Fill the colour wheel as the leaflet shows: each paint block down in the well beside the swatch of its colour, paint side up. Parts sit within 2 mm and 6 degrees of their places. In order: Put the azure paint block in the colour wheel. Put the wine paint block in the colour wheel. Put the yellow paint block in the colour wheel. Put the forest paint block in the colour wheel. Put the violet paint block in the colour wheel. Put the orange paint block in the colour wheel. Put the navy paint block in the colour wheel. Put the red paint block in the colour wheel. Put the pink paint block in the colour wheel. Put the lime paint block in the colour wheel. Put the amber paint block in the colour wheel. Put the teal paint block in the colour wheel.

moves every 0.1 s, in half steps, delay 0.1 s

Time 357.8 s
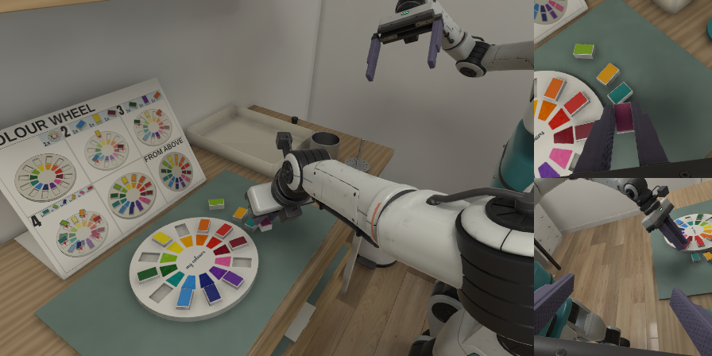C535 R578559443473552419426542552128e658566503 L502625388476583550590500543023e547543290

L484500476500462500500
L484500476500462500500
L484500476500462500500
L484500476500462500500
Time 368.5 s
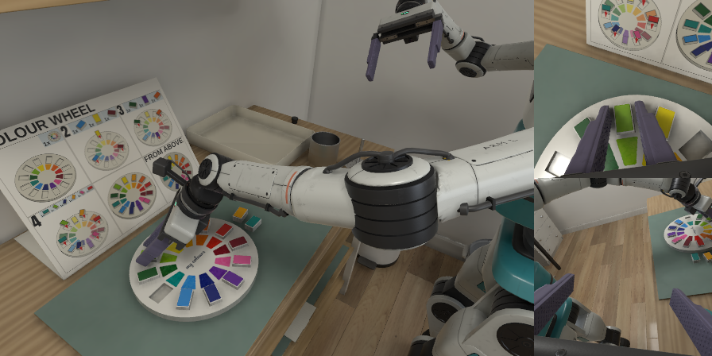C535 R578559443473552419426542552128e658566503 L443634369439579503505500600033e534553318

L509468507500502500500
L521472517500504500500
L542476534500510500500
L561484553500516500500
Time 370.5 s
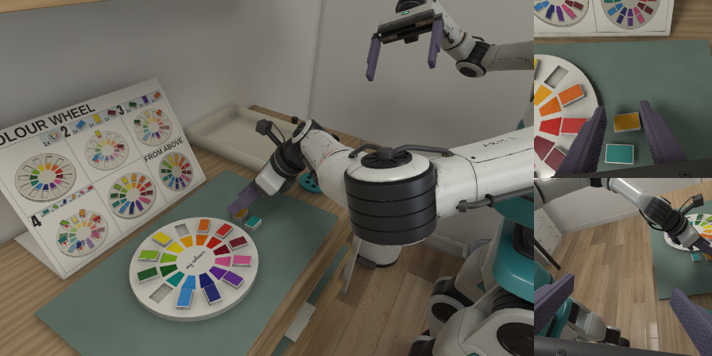C535 R578559443473552419426542552128e658566504 L488631405445580523539500592045e534552319

L500526500
L500514500
hold
hold
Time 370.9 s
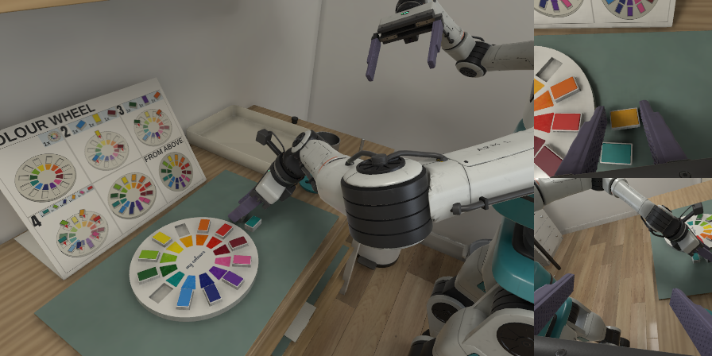C535 R578559443473552419426542552128e658566503 L488636406445580523539500592045e534555320

hold
L500500500500500500460
L500500500500500500460
L500500500500500500460
hold
L500500500500500500460
L500500500500500500490
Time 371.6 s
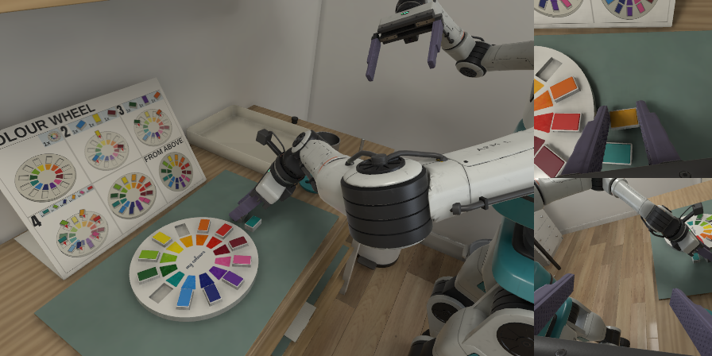C535 R578559443473552419426542552128e658566503 L488636406445580523539500592037e534555320

L500500500500500500490
L500500500500500500490
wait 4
L500480500e497484496
L500462498
L495456497500496500500
L489462496500492500500
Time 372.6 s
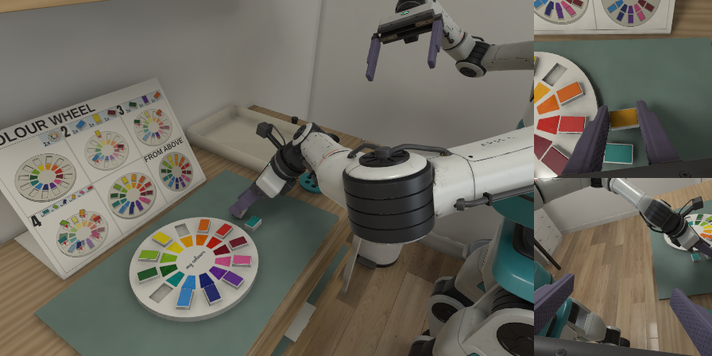C535 R578559443473552419426542552128e658566504 L488631405445580523538500592037e534553320

L476470490500482500500
L467480481500474500500
L460488480500470500500
L456496479500466500500
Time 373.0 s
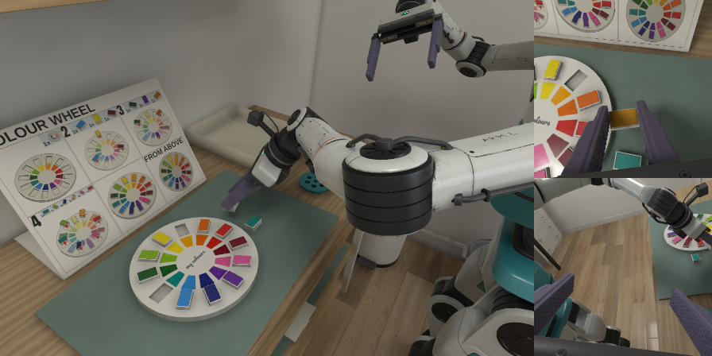C535 R578559443473552419426542552128e658566503 L482625402442580514524500597037e533551321

L453500475500466502500
L455500475500466502500
L456500477500466500500
L456500477500466500500e496496537
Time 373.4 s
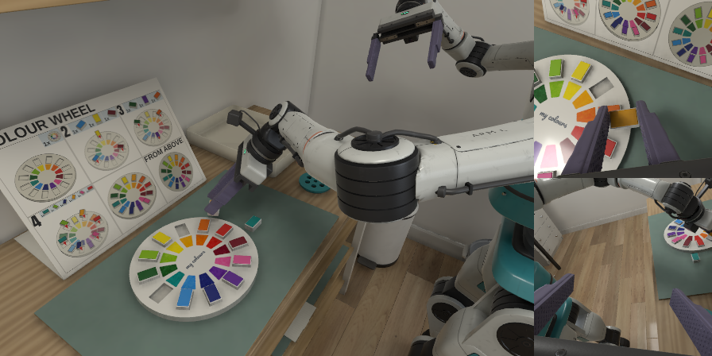C535 R578559443473552419426542552128e658566504 L472624397440580499497500600037e532552327

L458500476500464500500
L457498474498464502500
L458504476498466502500
L460510478500468500500
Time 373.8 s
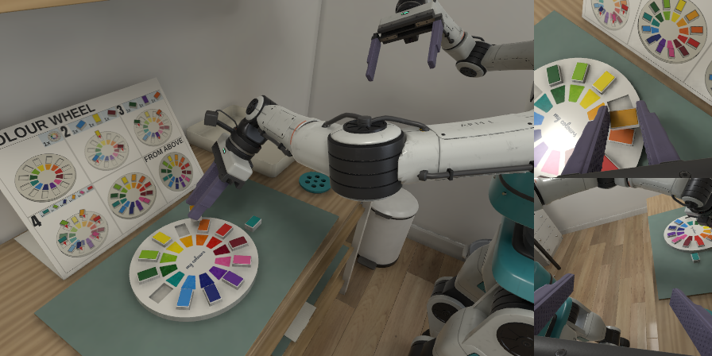C535 R578559443473552419426542552128e658566503 L462625391443580482470500595037e531552336

L469516481500474500500
L477518485500482502500
L489512494500490502500
hold
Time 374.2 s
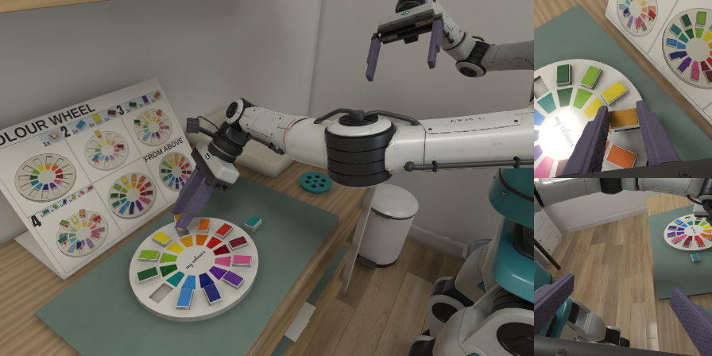C535 R578559443473552419426542552128e658566503 L456628388447580472454500589037e532555346

hold
hold
L500512500
L500522502
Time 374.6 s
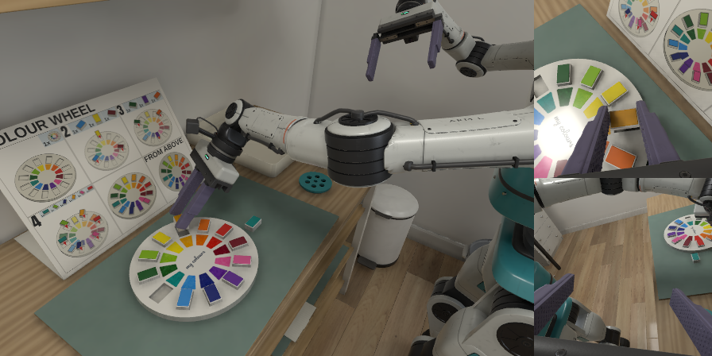C535 R578559443473552419426542552128e658566503 L456628388447580472453500588037e533555347

L500522502
L498514500
L500514500
L500514500
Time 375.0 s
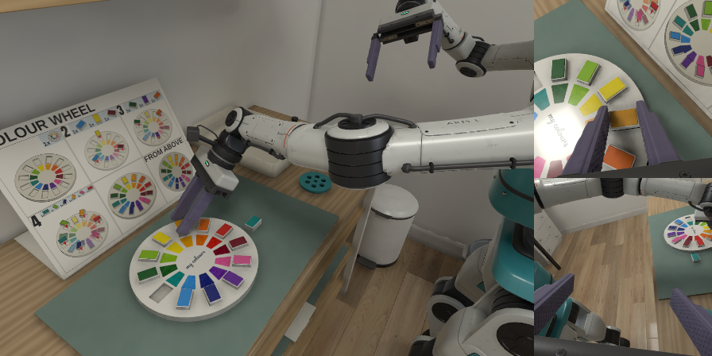C535 R578559443473552419426542552128e658566503 L456633388447580472453500588037e533557348

L500510500
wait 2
L500502500500500500510
L500502500500500500508
hold
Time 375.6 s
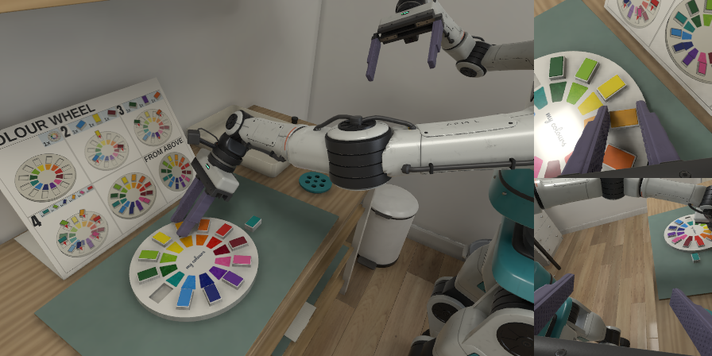C535 R578559443473552419426542552128e658566503 L456634388447580472453500588037e534558349

hold
hold
hold
hold
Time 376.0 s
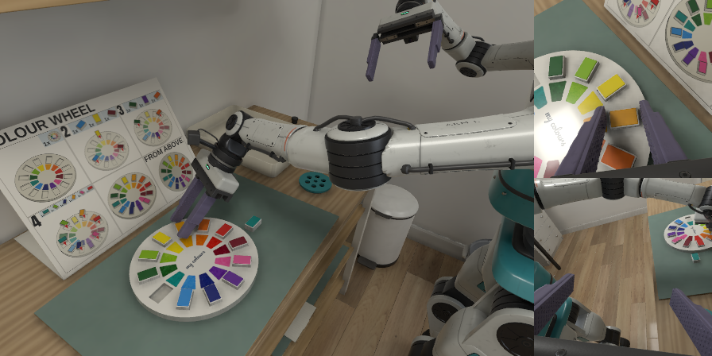C535 R578559443473552419426542552128e658566503 L456634388447580472453500588045e534558349

hold
L500486500
L502470500
L511466502500496500500
L525472504500490498500
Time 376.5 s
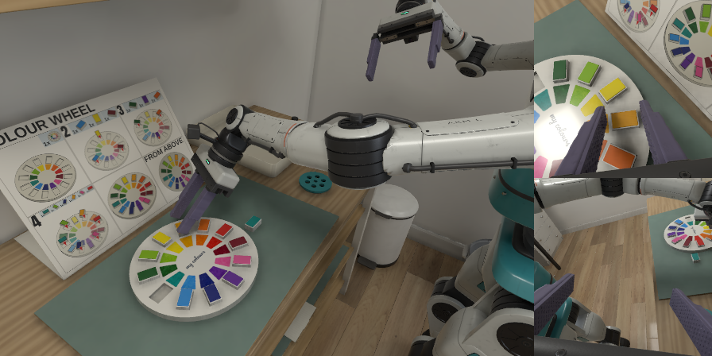C535 R578559443473552419426542552128e658566503 L456630388447580472453500588045e533556348

L548478509500482498500
L573484513500474500500
L590492516500466500500
L600500517500462498500
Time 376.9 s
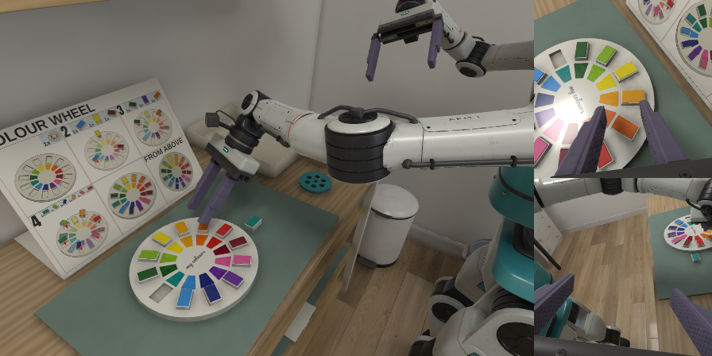C535 R578559443473552419426542552128e658566503 L469626390452580464440500580045e533555348

L604506520502462498500
L602510518500464498500
L583514515500470498500
L561516513500478498500
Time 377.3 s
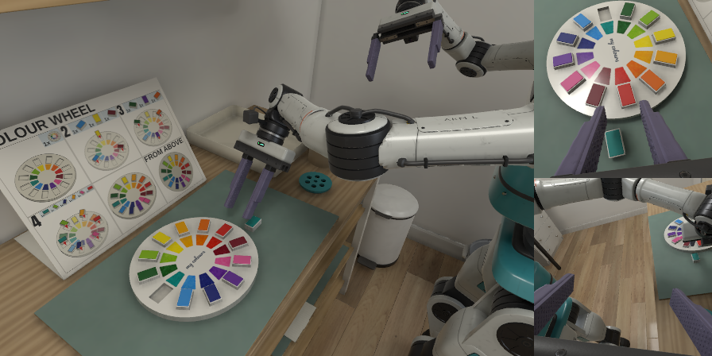C535 R578559443473552419426542552128e658566503 L491627395464581454420499561045e534557354

L531512505500488498500
hold
L502502500500498500500
hold
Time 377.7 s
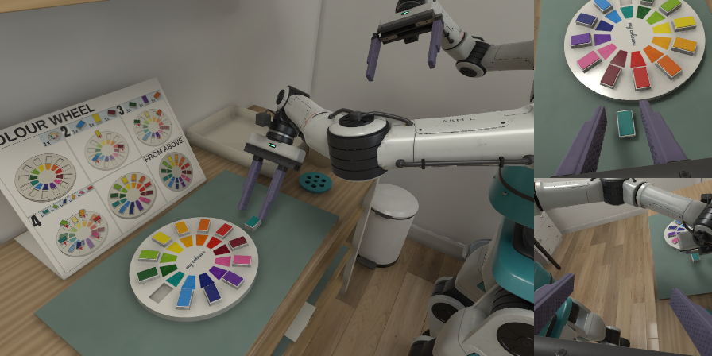C535 R578559443473552419426542552128e658566503 L496629395468581451416500554045e536560357

L500500500
L500502500500500500488
L500516500
L500530502
L500532502
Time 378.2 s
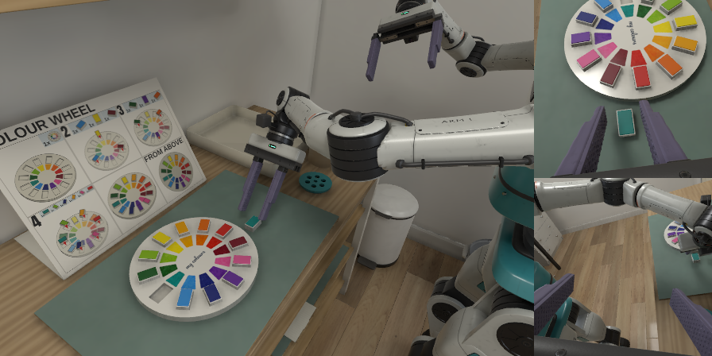C535 R578559443473552419426542552128e658566503 L497630396468581451416500554041e536560357

L500526502
L500514500
hold
hold
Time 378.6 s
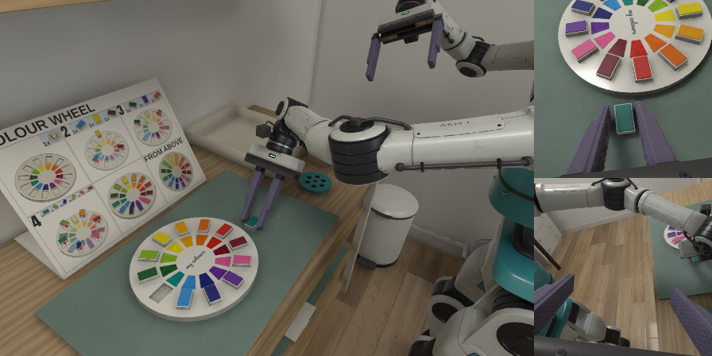C535 R578559443473552419426542552128e658566503 L497636396468581451416500554033e537563359

L500500498500500498467
hold
hold
hold
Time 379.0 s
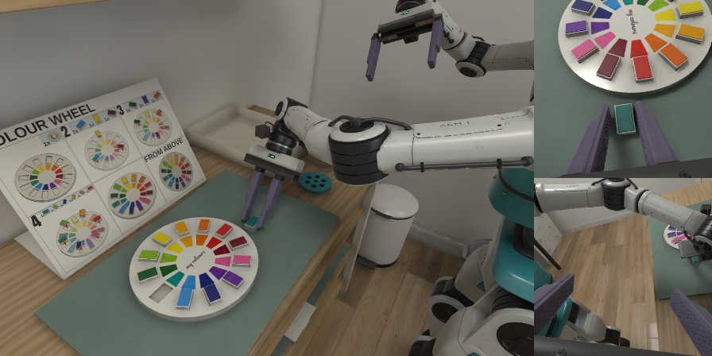C535 R578559443473552419426542552128e658566503 L497636396469581451416500554033e537563359

hold
hold
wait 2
L500482500
L498462500
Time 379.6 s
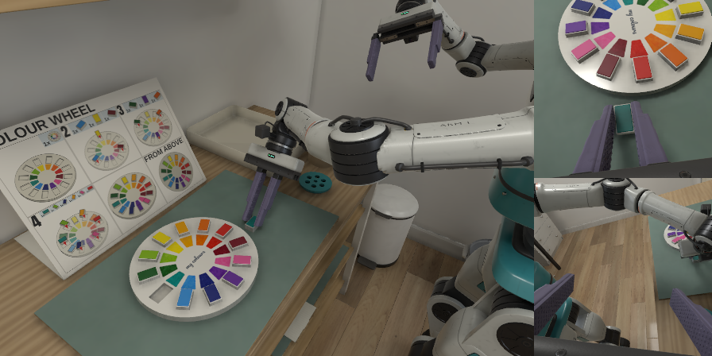C535 R578559443473552419426542552128e658566503 L497635396469581451416501554023e537563359

L493456493
L485460480
L467470461500500500500
L450478441
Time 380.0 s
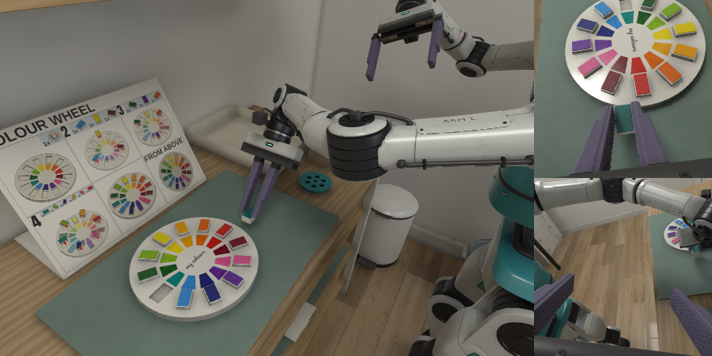C535 R578559443473552419426542552128e658566503 L494626393469581451416500554023e535559355

L440488429
L435496421
L432500418
L433500420
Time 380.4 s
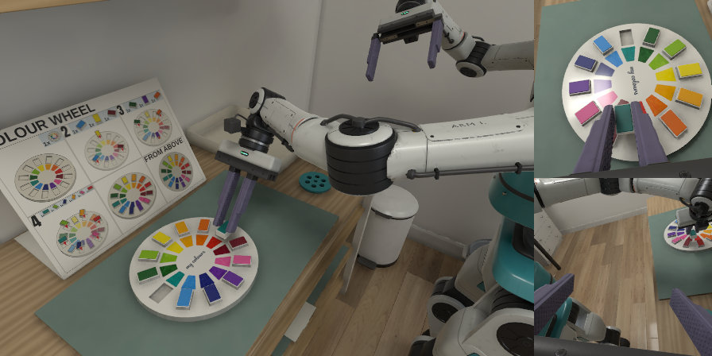C535 R578559443473552419426542552128e658566503 L480624376469581451416500554023e532556344

L433500420
L433500420
L433504420
L435510421
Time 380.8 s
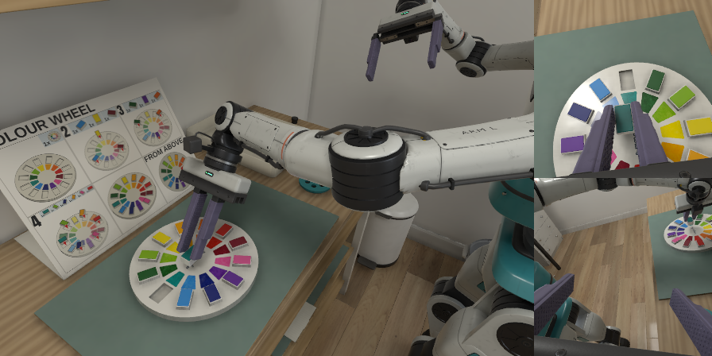C535 R578559443473552419426542552128e658566503 L466624358469581451416501554023e532554334

L448516437
L463518455
L480512479498500502500
hold
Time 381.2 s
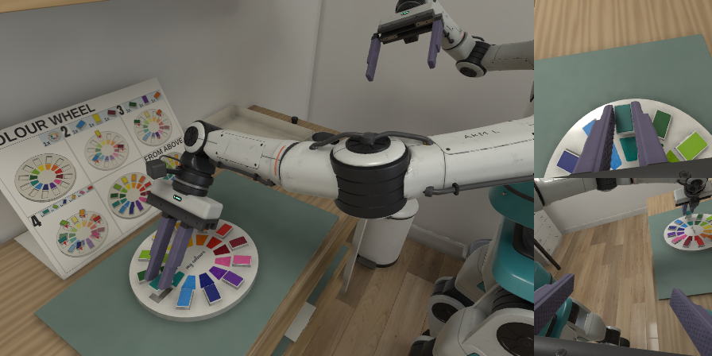C535 R578559443473552419426542552128e658566503 L455628345469581451415500553023e532555332

L500500502
hold
L500504498
L500512500
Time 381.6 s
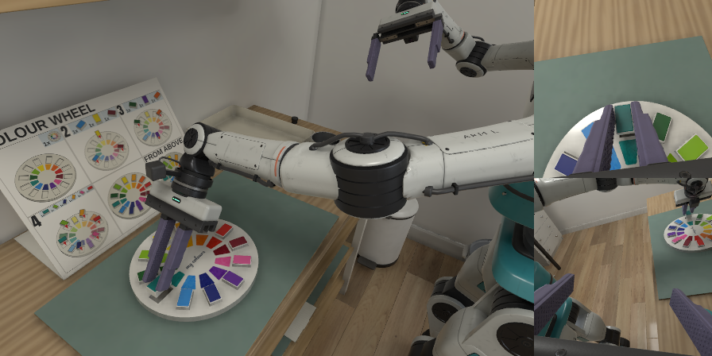C535 R578559443473552419426542552128e658566503 L455628345468581450416500554023e532555332

L501522504
L501522504
L500516502
L500514500502500500500
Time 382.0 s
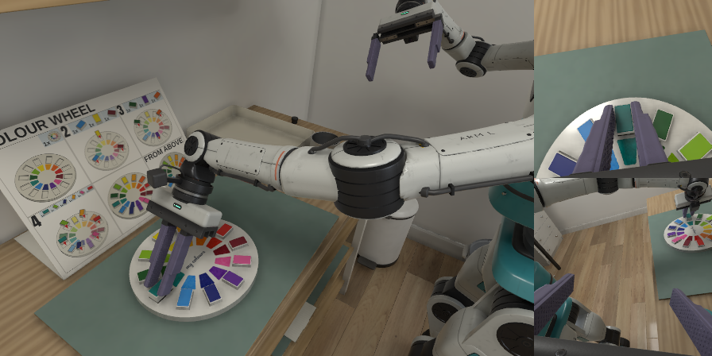C535 R578559443473552419426542552128e658566503 L455632346469581450415500553023e533557334

L500514500
hold
hold
L500502500
hold
